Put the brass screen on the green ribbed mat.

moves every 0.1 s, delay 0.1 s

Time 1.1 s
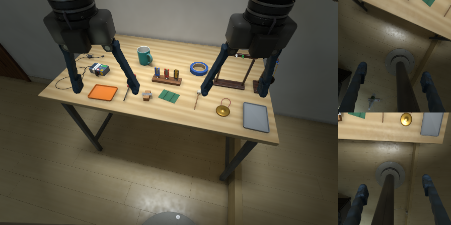C551 R538572322500600500600500496124e616528301 L462570324500600500600500496124e383526308

hold
L502502504
L504505510502500500500
L509510521503501500500
L514515532505502499494
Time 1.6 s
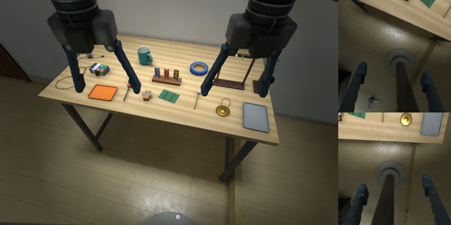C551 R538572322500600500600500496124e616528301 L463571326500600500600500496124e383527309

L519520543507502499500
L522525551509502499484
L524526554510502499500
L524527556510502498488
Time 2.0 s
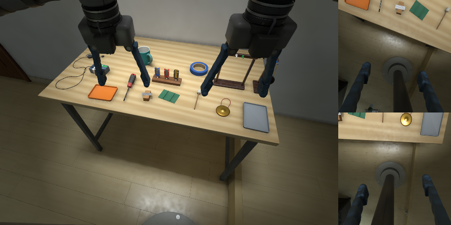C551 R538572322500600500600500496124e616528301 L470579342501600509600500493108e389529314

L524527556511503498500e522520517
L524528556511503498488
L525528556512503498500
L525528557512503498488
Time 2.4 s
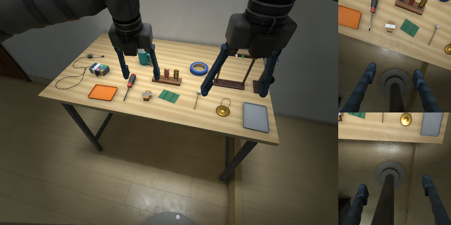C551 R538572322500600500600500496124e616528301 L479589361503598520599499490085e397535320

L524528556512503498500
L524529556513503498486
L524529556513503498500e524528512
L524529556514503498484
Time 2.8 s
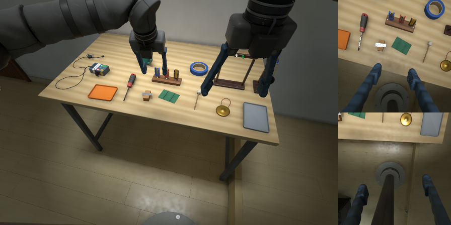C551 R538572322500600500600500496124e616528301 L487597379506595531599498487061e406542325

L524530555514503498500
L524530555515503498487e525521508
L524531555515504497500e526522506
L524531555516504497500e527520505
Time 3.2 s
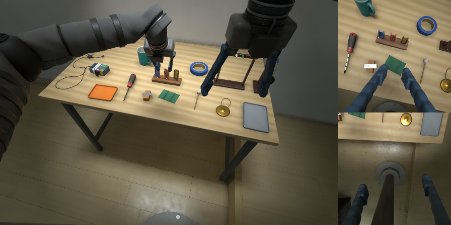C551 R538572322500600500600500496124e616528301 L497610401510588547598499482033e416551329

L523532554516504497500e528523504
L523532553517504497500
L522531549516504498500e532528501
L520530544513503498500e535524500
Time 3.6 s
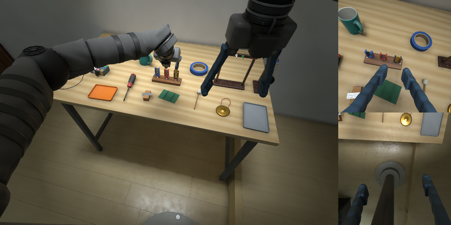C551 R538572322500600500600500496124e616528301 L505621420515578561597499477033e427559330

L516524535509502499500
L511518525505501499500
L506511515
hold
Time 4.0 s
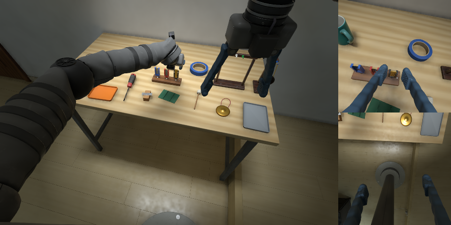C551 R538572322500600500600500496124e616528301 L510629431517572568597500475033e440566330

hold
L500500501
hold
L500500500500500500495
L500503503
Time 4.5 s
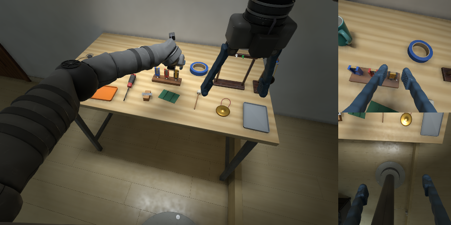C551 R538572322500600500600500496124e616528301 L511630432518571568597500475033e442567330

L501508507
L501512509
L501514507
L500513505501499500500
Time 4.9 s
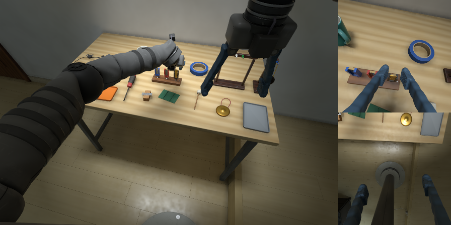C551 R538572322500600500600500496124e616528301 L511633435518571568597500475028e445569329

L501510503
L501507502
hold
hold
